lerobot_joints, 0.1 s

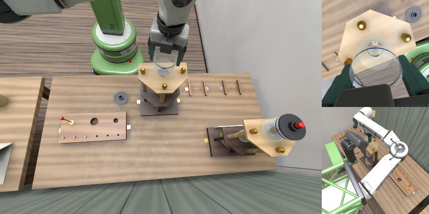R joints -11 99 -84 100 100 -95 119, 657 447 1139, 0 0 -100, -13 -99 0, 80. Torso joints 468. Base. Camera 964 424 1541, -31 4 -95, -7 100 7
{"j1.pos": -10.8, "j2.pos": 98.9, "j3.pos": -83.6, "j4.pos": 99.8, "j5.pos": 100.0, "j6.pos": -94.8, "j7.pos": 119.1, "grip.pos": 85, "t1.pos": 467.6, "forward.pos": 0.0, "left.pos": 0.0, "turn_left.pos": 0.0}

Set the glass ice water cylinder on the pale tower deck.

{"j1.pos": -10.7, "j2.pos": 97.6, "j3.pos": -84.6, "j4.pos": 100.3, "j5.pos": 98.6, "j6.pos": -94.1, "j7.pos": 119.3, "grip.pos": 80, "t1.pos": 467.6, "forward.pos": 0.0, "left.pos": 0.0, "turn_left.pos": 0.0}
